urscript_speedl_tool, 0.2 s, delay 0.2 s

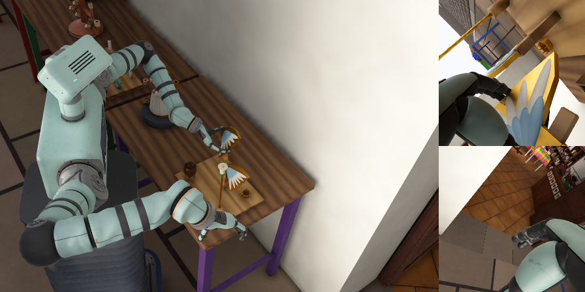R 65 944 586, 0 100 0, 99 0 15, 81, tips 13 -10 103, 18 89 104, 3 90 105. L 105 1251 1213, 95 21 22, -17 -23 96, 81, tips 13 17 101, 19 -90 104, 4 -91 105. Base. Camera 1433, 5 73 69, 100 -6 0

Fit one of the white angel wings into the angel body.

speedl(in_tool([0.000, 0.000, 0.000, 0.00, 0.00, 0.00]), a=5) # right
rq_move(0) # right
set_thumb([0.000, 0.000, 0.000]) # right
set_index([0.000, 0.000, 0.000]) # right
set_middle([0.000, 0.000, 0.000]) # right
speedl(in_tool([0.023, -0.018, 0.055, -0.59, -0.20, 0.08]), a=5) # left
rq_move(2) # left
set_thumb([0.000, 0.000, 0.000]) # left
set_index([0.000, 0.000, 0.000]) # left
set_middle([0.000, 0.000, 0.000]) # left
set_base([0.000, 0.000, 0.00])
